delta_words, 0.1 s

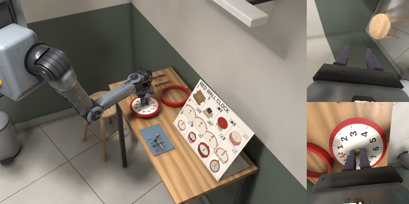R -51 1220 1321, 0 100 0, -92 0 -39, 16. L -570 1150 1539, 43 57 70, -47 80 -37, 50. Base. Camera 1279, 0 68 74, 100 0 0

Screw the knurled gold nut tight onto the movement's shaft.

R right 0 cw 27 close 16 L right 0 B500500500
